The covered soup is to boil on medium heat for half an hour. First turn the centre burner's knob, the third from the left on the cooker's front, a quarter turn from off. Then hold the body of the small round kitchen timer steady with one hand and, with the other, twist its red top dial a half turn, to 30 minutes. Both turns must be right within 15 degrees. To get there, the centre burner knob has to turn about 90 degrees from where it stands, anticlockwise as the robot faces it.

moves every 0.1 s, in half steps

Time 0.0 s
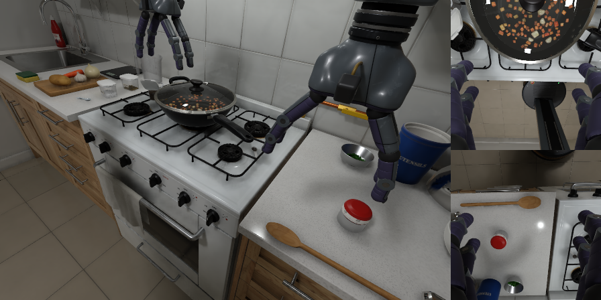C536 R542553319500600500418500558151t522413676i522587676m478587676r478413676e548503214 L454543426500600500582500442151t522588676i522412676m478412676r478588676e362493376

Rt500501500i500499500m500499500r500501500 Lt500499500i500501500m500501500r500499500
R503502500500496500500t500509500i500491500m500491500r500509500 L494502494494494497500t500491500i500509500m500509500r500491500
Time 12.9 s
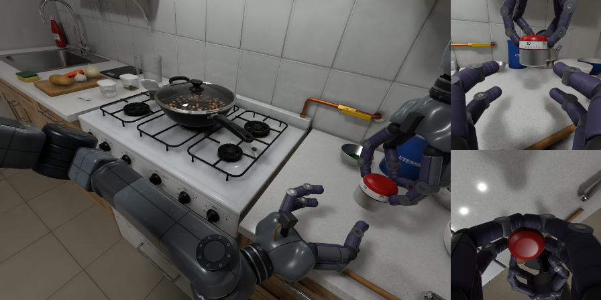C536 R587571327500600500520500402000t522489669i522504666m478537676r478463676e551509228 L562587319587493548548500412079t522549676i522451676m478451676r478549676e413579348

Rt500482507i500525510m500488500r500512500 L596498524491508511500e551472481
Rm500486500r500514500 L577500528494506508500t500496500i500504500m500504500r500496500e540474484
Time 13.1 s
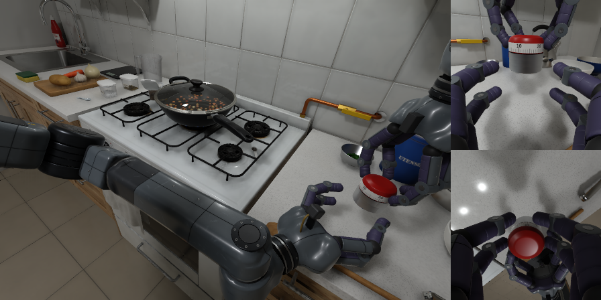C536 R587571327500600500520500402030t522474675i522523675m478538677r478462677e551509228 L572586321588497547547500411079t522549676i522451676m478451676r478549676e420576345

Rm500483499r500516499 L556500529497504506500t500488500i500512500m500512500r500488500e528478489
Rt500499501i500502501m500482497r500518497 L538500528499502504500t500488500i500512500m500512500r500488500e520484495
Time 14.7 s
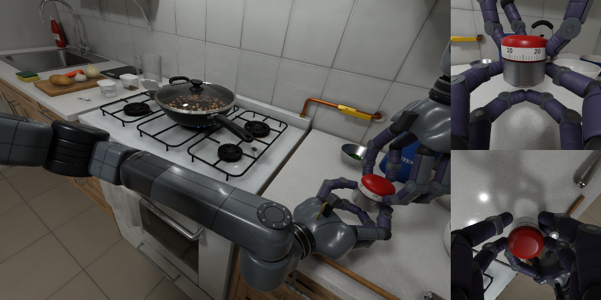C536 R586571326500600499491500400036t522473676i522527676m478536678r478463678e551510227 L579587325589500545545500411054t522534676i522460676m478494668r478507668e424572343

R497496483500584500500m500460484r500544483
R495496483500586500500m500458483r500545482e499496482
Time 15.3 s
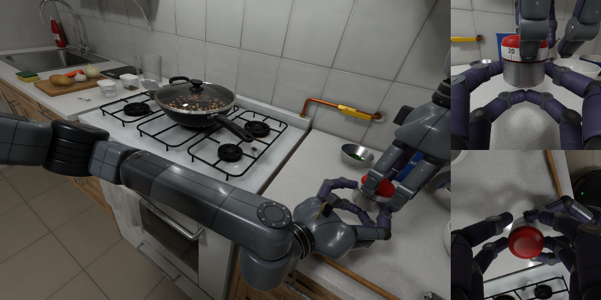C536 R583571322500600500412500452036t522473676i522527676m478536677r478463677e550509221 L579587325589500545545500411054t522534676i522460676m478494668r478507668e424572343

R486496494500586500500m500453481
R485496495500588500500m500452480
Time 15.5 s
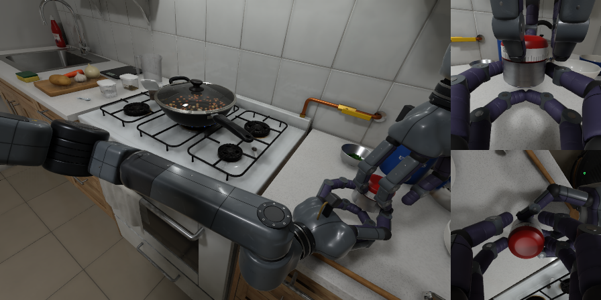C536 R582571321500600500402500483036t522473676i522527676m478536677r478463678e550509220 L579587325589500545545500411054t522534676i522460676m478494668r478507668e424572343

R484496498500588500500
R484496501500588500500e499492499
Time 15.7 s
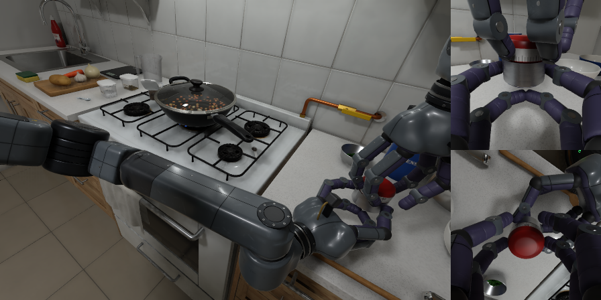C536 R580571321500600500401500515036t522473676i522527676m478536677r478463678e550510220 L579587325589500545545500411054t522534676i522460676m478494668r478507668e424572343

R484496504501588499500e499490499
R486496505501588499500e499490501
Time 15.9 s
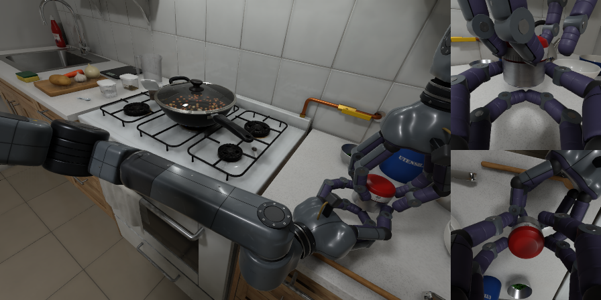C536 R579571321500600500408500539036t522473676i522527676m478536677r478463678e550508219 L579587325589500545545500411054t522534676i522460676m478494668r478507668e424572343

R489498508500588500500e499492504
R488498511500588500500
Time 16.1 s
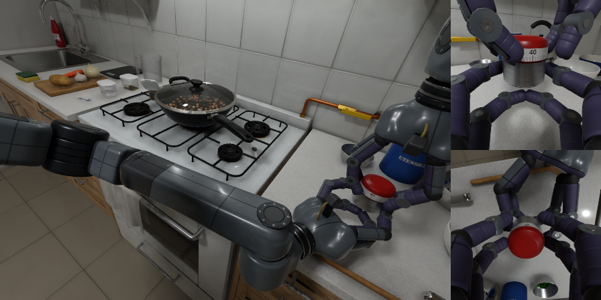C536 R577571323500600500431500573036t522473676i522527676m478536677r478463678e550508220 L579587325589500545545500411054t522534676i522460676m478494668r478507668e424572343

R493496513499584499500
R494498511499576499500
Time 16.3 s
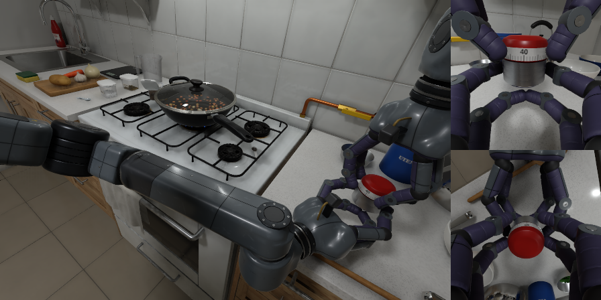C536 R576571324500600500450500587036t522473676i522527676m478536677r478463678e550507221 L579587325589500545545500411054t522534676i522460676m478494668r478507668e424572343

R496498510501564499500
R497496508501552499500
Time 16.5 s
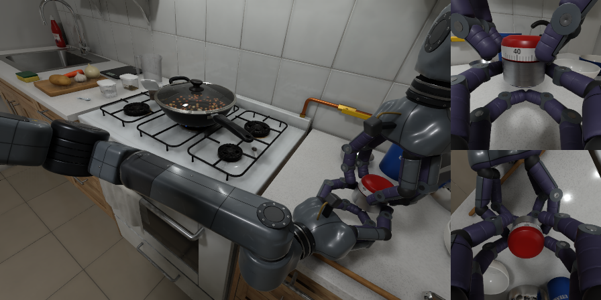C536 R576571325500600500477500597036t522473676i522527676m478536677r478463678e550507222 L579587325589500545545500411054t522534676i522460676m478494668r478507668e424572343

R500496506499534499500
R500498503499516499500
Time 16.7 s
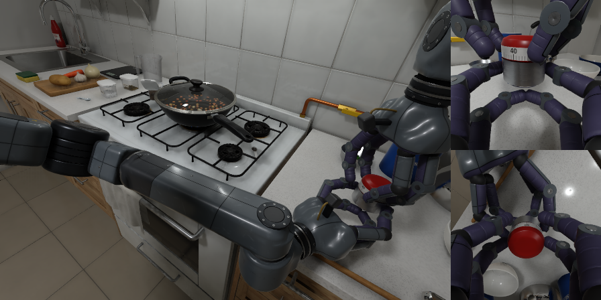C536 R575571326500600500487500599036t522473676i522527676m478536677r478463678e550507223 L579587325589500545545500411054t522534676i522460676m478494668r478507668e424572343

hold
hold
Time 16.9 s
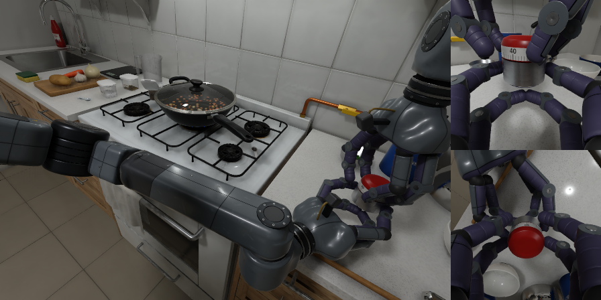C536 R575571326500600500488500599036t522473676i522527676m478536677r478463678e550507223 L579587325589500545545500411054t522534676i522460676m478494668r478507668e424572343

R500496497
R499500499500500500500
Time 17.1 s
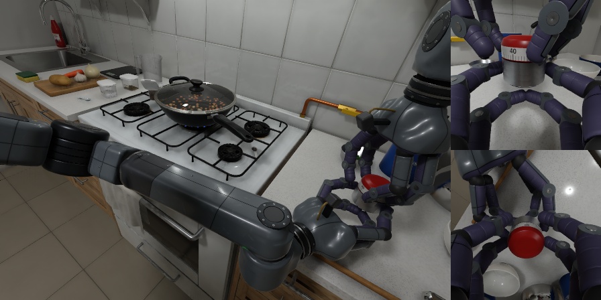C536 R575571326500600500488500599036t522473676i522527676m478536677r478463678e550507223 L579587325589500545545500411054t522534676i522460676m478494668r478507668e424572343

hold
R500498500
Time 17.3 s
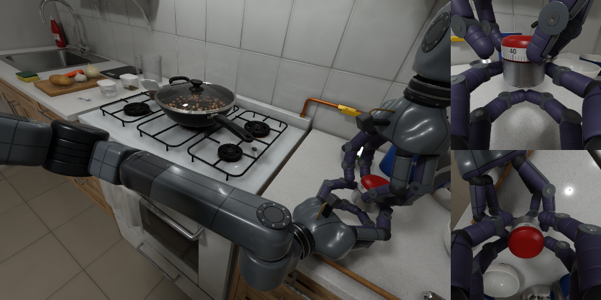C536 R575572326500600500488500599036t522473676i522527676m478536677r478463677e550507223 L579587325589500545545500411054t522534676i522460676m478494668r478507668e424572343

hold
Rt500497500i500503500m500454481r500546481 Lt500467488i500547483m500517491r500483491
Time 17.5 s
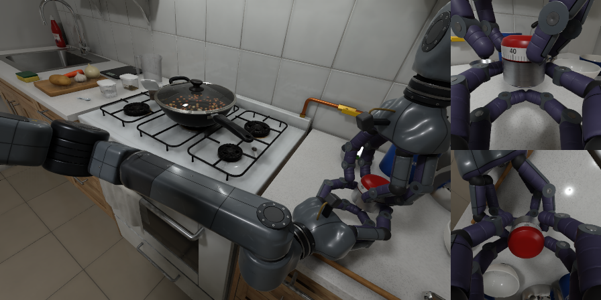C536 R575572326500600500488500599036t522472676i522527676m478536677r478463677e550507223 L579587325589500545545500411054t522534676i522460676m478494668r478507668e424572343

Rt500494500i500506500m500457482r500544482 Lt500485496i500522495m500508496r500492496
L497498500t500501500i500500501m500499500r500501500
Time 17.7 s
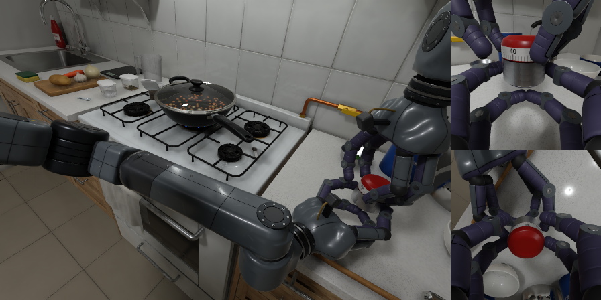C536 R575572326500600500488500599044t522468676i522531676m478537677r478463677e550507223 L579587325589500545545500411055t522534676i522460676m478493668r478508669e424572343

Lt500502500i500499500m500498500r500503500
L497500500t500502500i500497500m500496500r500504500
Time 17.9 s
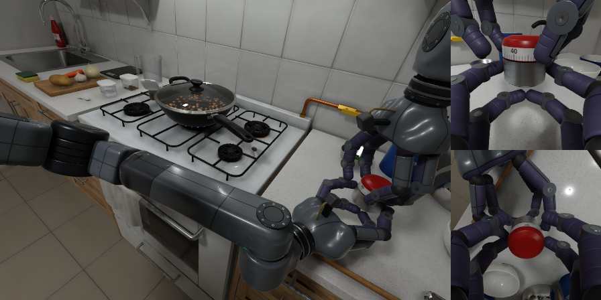C536 R575571326500600500488500599047t522467676i522533676m478537677r478463677e550507223 L579587325589500545545500411059t522537676i522459677m478492668r478510669e424572343

Lt500502499i500496499m500496500r500504500
L496500499t500508500i500491500m500481504r500519504
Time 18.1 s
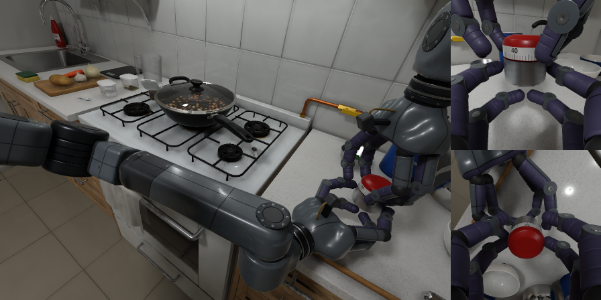C536 R575572326500600500488500599048t522467676i522533676m478537677r478463677e550507223 L579587325589500545545500411062t522538676i522457676m478490668r478511669e424572343

R501482504500498500500 L487498493t500518500i500484500m500465507r500534507
R505462509500496500500 L472498485t500519500i500483500m500463506r500536506
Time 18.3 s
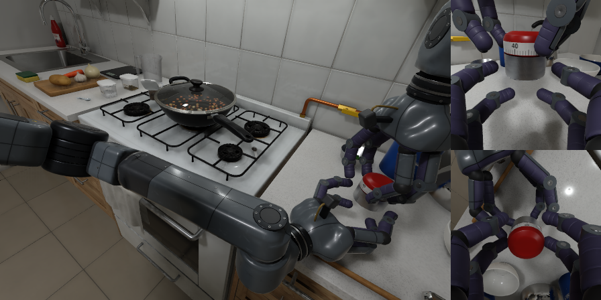C536 R576569326499600500487500599048t522467676i522533676m478537677r478463677e550507223 L577587324589500545545500411085t522551676i522446677m478466674r478534675e423573344

R511486514501494499500 L452498476t500510500i500491499m500474503r500526503
R515540522499492499500 L437498469t500501500i500499499m500486501e469514519
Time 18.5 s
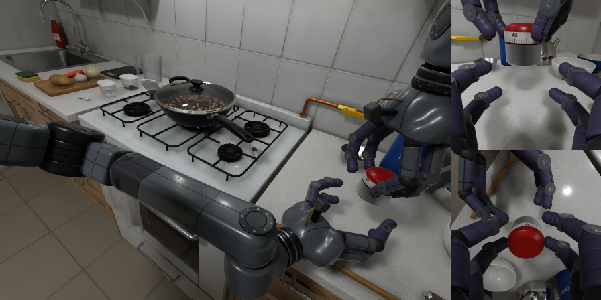C536 R577569328500600500485500599048t522467676i522533676m478537677r478463677e550506225 L571587321589500545545500411097t522557676i522441676m478450676r478550676e420575345

R515580519499492499500 L429500463i500504500r500506500e464514521
R511590514500494500500 L423502460t500498500i500504500m500497500e461516518
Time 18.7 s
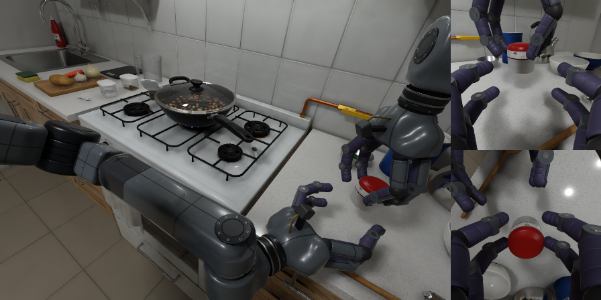C536 R579579330500600499482501598048t522467676i522533676m478537677r478463677e550508228 L563587317589500545545500411093t522555676i522443676m478447676r478553676e416576348

R507582507 L424500462e463518513
R503568503 L433498465m500499500r500501500e469514511
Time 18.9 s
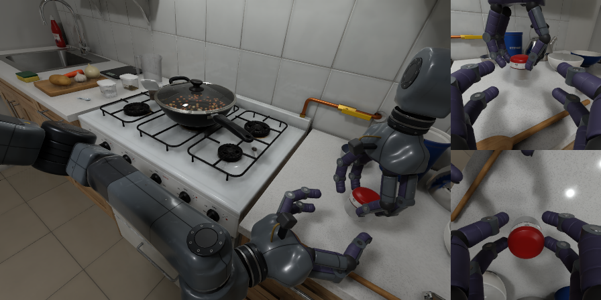C536 R580588331499600499481501598048t522467676i522533676m478537677r478463677e551511230 L555587313589500545545500411091t522555676i522445676m478446676r478554676e412578349

R501554501 L447498474e479510507
R501544501 L461500479
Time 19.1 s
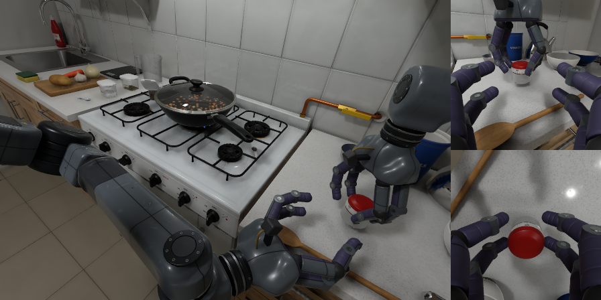C536 R580593331500600499481501598048t522467676i522533676m478537677r478463677e551513230 L550587310589500545545500411091t522555676i522445676m478446676r478554676e409579351

R500530500 L479500490
R500516500 L493498496
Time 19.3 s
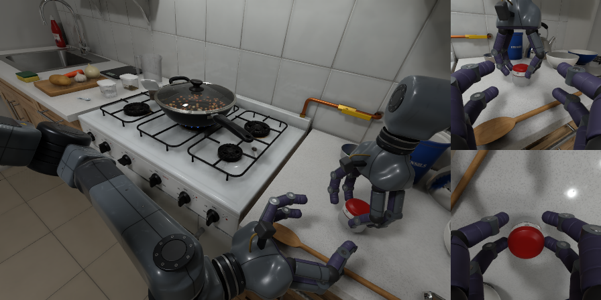C536 R580597331500600499481501598048t522467676i522533676m478537677r478463677e551514231 L548587310589500545545500411091t522555676i522445676m478446676r478554676e408580351

R500504500
hold
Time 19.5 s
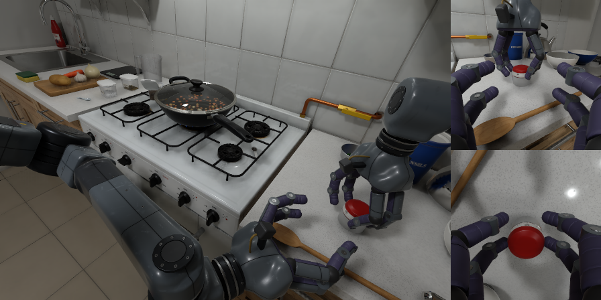C536 R580597331500600500481500598048t522467676i522533676m478537677r478463677e551514231 L548587309589500545545500411091t522555676i522445676m478446676r478554676e408580351

hold
Rt500498500i500502500m500458483r500542483
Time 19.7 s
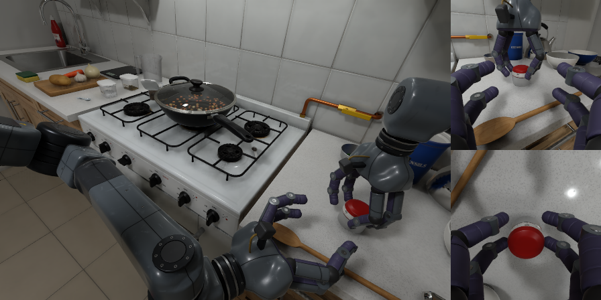C536 R580597331500600500481500598048t522466676i522533676m478537677r478463677e551514231 L548587310589500545545500411091t522555676i522445676m478446676r478554676e408580351

Rt500490500i500510500m500466486r500534486
Rt500482500i500518500m500476490r500525490
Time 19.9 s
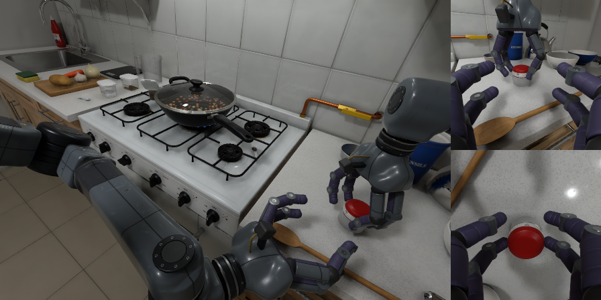C536 R580597331500600500481500598059t522460676i522539676m478537676r478463676e551514231 L548587310589500545545500411091t522555676i522445676m478446676r478554676e408580351

Rt500477500i500524500m500487494r500514494
Rt500475500i500526500m500499499r500501499
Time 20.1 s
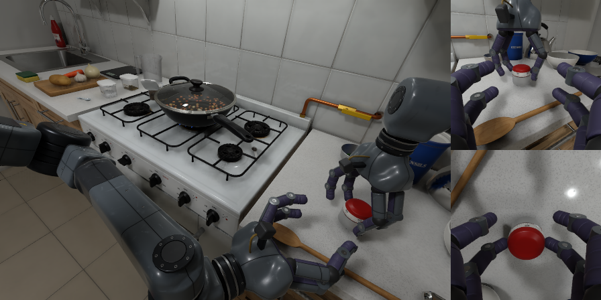C536 R580597331500600500481500598091t522444676i522554677m478538675r478462675e551514231 L548587309589500545545500411091t522555676i522445676m478446676r478554676e408580351

Rt500475500i500527500m500513504r500487504
Rt500484500i500519499m500520504r500479504
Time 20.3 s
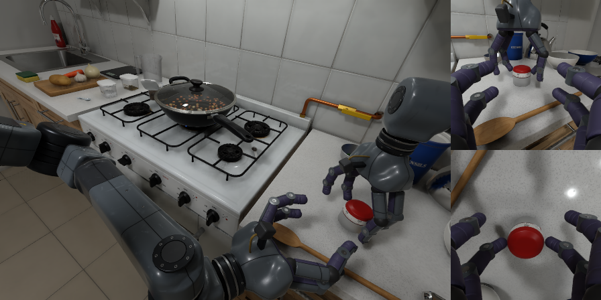C536 R580597331500600500481500598124t522428676i522571677m478544677r478455678e551514231 L548587310589500545545500411091t522555676i522445676m478446676r478554676e408580351

Rt500491500i500510499m500528502r500473502
Rm500526498r500474498
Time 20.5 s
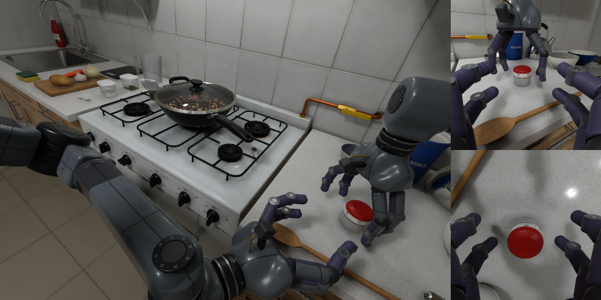C536 R580597331500600500481500598134t522424676i522576676m478562679r478438679e551514231 L548587309589500545545500411091t522555676i522445676m478446676r478554676e408580351

Rm500519497r500481497
Rm500511498
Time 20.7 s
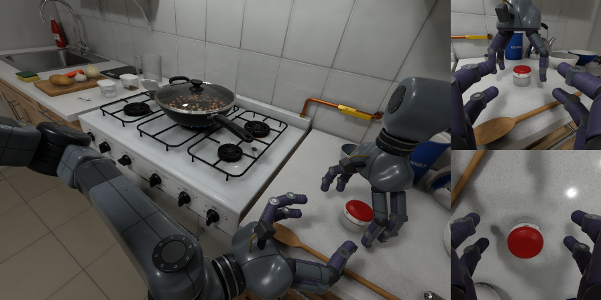C536 R580597331500600500481500598135t522423676i522577676m478574677r478426677e551514231 L548587309589500545545500411091t522555676i522445676m478446676r478554676e408580351

Rm500505499
Rr500498499
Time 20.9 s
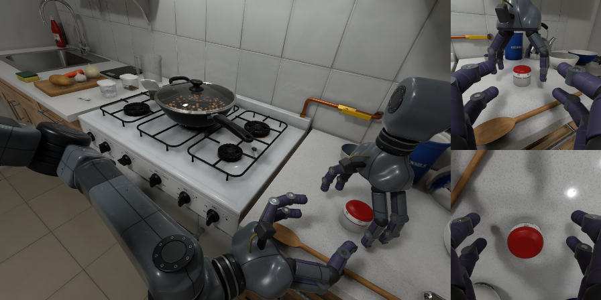C536 R580597331500600500481500598135t522423676i522577676m478576676r478424676e551514231 L548587309589500545545500411091t522555676i522445676m478446676r478554676e408580351

hold
hold
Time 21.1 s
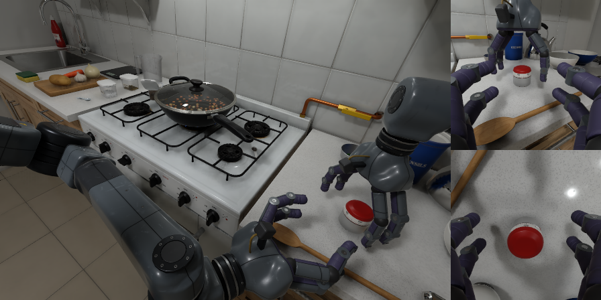C536 R580597331500600500481500598135t522423676i522577676m478577676r478424676e551514231 L548587309589500545545500411091t522555676i522445676m478446676r478554676e408580351

R500486500
R500466500
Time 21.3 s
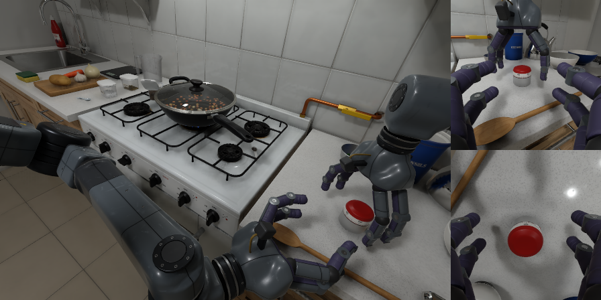C536 R580595331500600500481500598135t522423676i522577676m478577676r478423676e551514231 L548587310589500545545500411091t522555676i522445676m478446676r478554676e408580351

R497442500
R497424500
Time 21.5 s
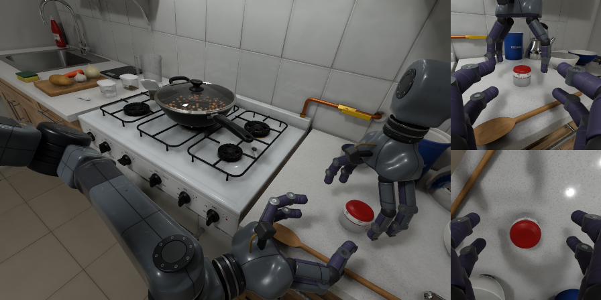C536 R580588331500600500481500598135t522423676i522577676m478577676r478423676e551512230 L548587309589500545545500411091t522555676i522445676m478446676r478554676e408580351

R497412500
R500410500e494470500
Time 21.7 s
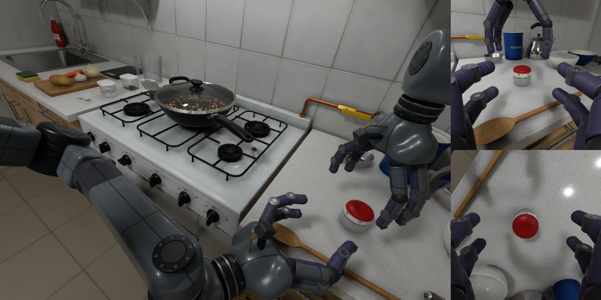C536 R580578331500600500481500598135t522423676i522577676m478577676r478423676e551510229 L548587309589500545545500411091t522555676i522445676m478446676r478554676e408580351

R500418500e493470498
R500430500
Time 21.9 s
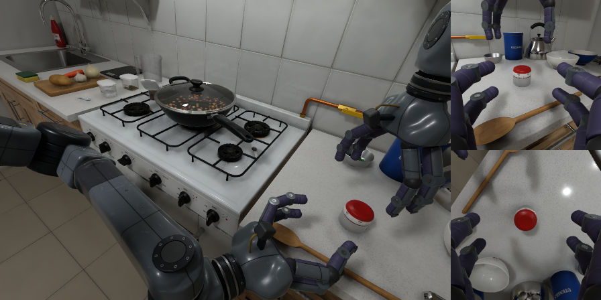C536 R580569331500600500481500598135t522423676i522577676m478577676r478423676e550507229 L548587309589500545545500411091t522555676i522445676m478446676r478554676e408580351

R500446500
R499460501
